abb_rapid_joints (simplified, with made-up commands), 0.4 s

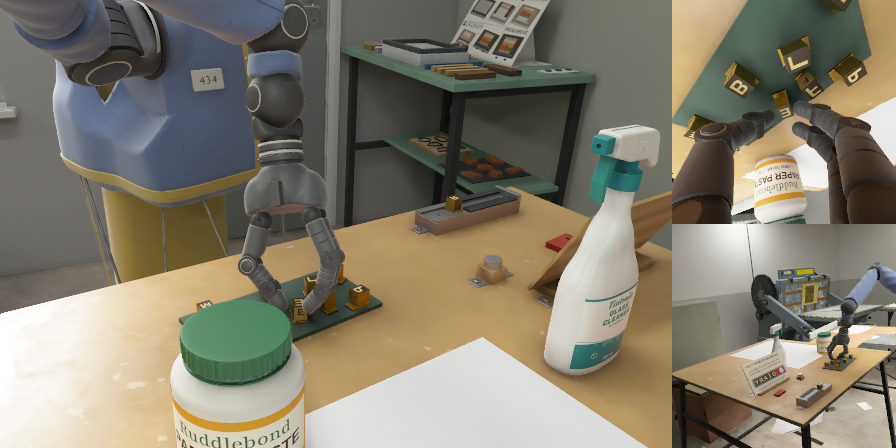R joints 128 41 -129 133 -73 -10 142, 665 -286 43, 36 -20 -91, 80 57 19, 23, tips 0 -24 176, 15 21 178, -15 22 178. Torso joints 588. Base. Camera 1165 -745 456, -62 67 -41, 72 69 2
MoveAbsJ [127.9,40.7,-129.1,132.7,-72.6,-10.3,141.7], v10, fine, tool0;
g_MoveTo 22.9;
Set_thumb [0.0,-23.6,176.5];
Set_index [15.2,21.4,178.0];
Set_middle [-15.2,22.3,177.8];
Set_torso [588.2];
Set_base [0.0,0.0,0.0];

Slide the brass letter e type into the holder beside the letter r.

MoveAbsJ [127.3,40.7,-129.1,132.7,-72.5,-11.0,141.9], v20, fine, tool0;
g_MoveTo 23.0;
Set_thumb [0.0,-23.7,176.9];
Set_index [15.2,21.5,178.0];
